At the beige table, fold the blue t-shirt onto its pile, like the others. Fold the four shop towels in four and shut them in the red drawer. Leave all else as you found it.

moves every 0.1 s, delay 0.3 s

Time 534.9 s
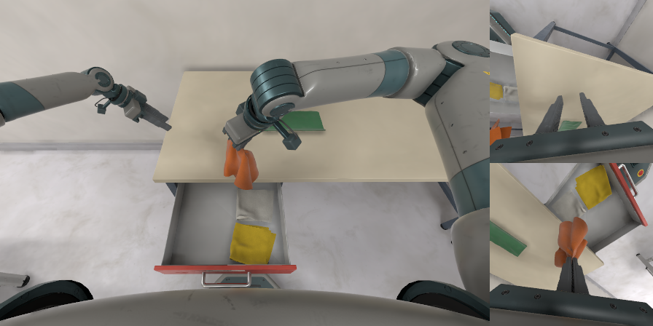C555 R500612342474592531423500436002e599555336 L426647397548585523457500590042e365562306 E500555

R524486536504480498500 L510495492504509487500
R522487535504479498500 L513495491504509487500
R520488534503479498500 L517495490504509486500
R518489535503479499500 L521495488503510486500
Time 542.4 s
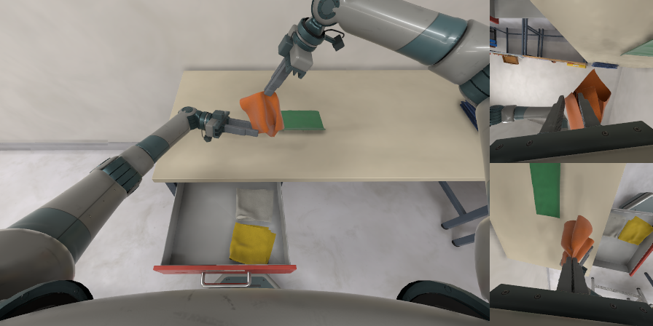C555 R520600384460591514496514401002e617551327 L516633375597498475524528593033e418616314 E500555

L500498499500500500490
L500498499500500500490
L500498498500500500495
L500499498500500500495
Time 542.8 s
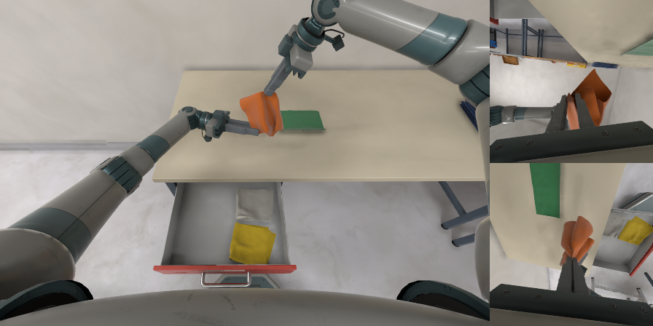C555 R520600384460591514496514401002e617551327 L516633375597498475525527593020e418616315 E500555

L499499498
hold
hold
hold
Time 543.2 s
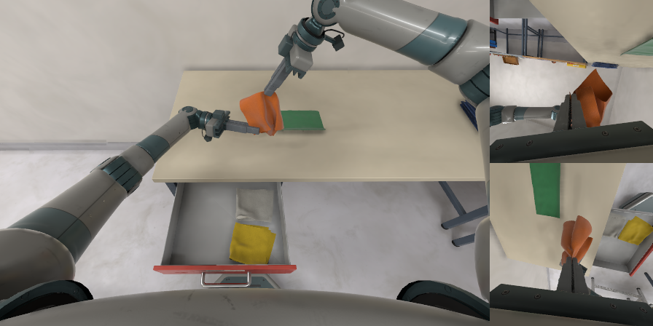C555 R520600384460591514496514401002e617551327 L516632375597498475525527593003e418616315 E500555

hold
hold
hold
hold
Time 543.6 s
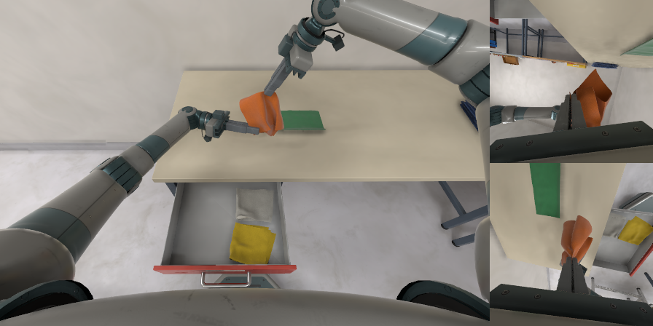C555 R520600384460591514496514401002e617551327 L516632375597498475525528593003e418616315 E500555

hold
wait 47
L499498498502499501500e497495503
L497497498504499503500e491494502
R500499498 L494495498508498506500
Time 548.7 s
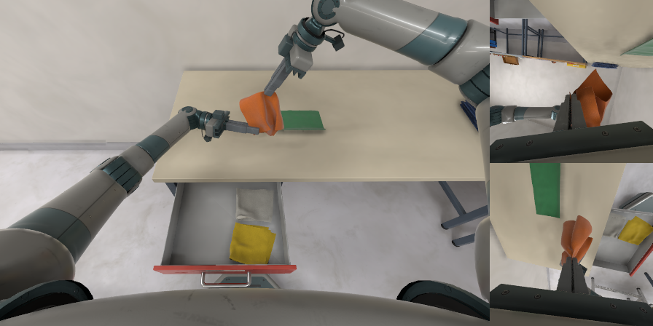C555 R520600384460591514496514401002e617551327 L516632375597498475525528593003e418616315 E500555

R501499498 L491494497511497509500
R501500498 L488490497514496512500
R502500498 L485488497516495515500
R502501498 L484485497516495517500
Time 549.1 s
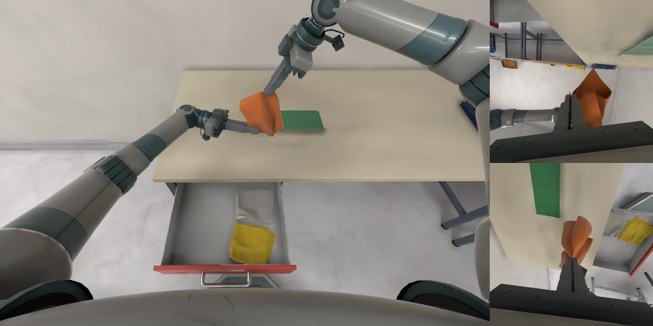C555 R520600384460591514496514401002e617551327 L515632375597503476522524594003e415615314 E500555

R503501498 L484483497516496518500
R504501498 L484481498514496519500
R504502498 L484480498512496520500e467458508
R504502498 L484478498509496520500e471453510
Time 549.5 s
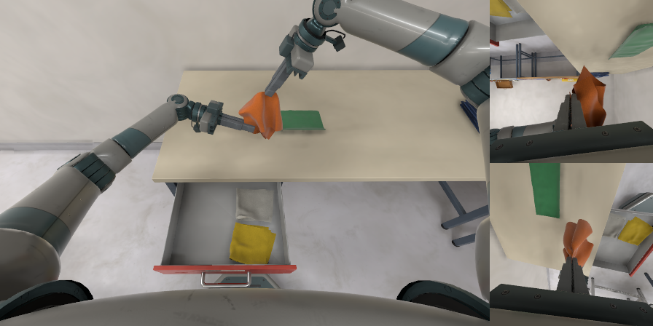C555 R521600384460591514496514401002e618551327 L511628375596521483515512598003e403610313 E500555

R504503498 L484477498507497520500
R504503498500499500500 L484476498505497521500
R505504497500499501500 L484474499503497522500
R505505497500499503500 L484472500502497523500
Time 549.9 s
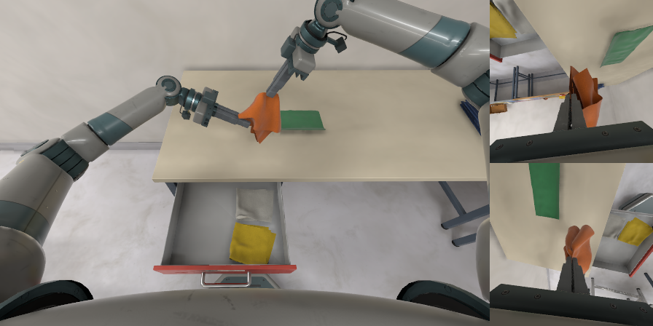C555 R522601384460591514496514401002e619552326 L506623374590543491509502600003e392599314 E500555

R506505497500499504500 L484469501502496523500
R506506498500499505500 L484467501501496524500
R506506498501499505500 L484465501501496524500
R506507498501499505500 L485465501501496522500
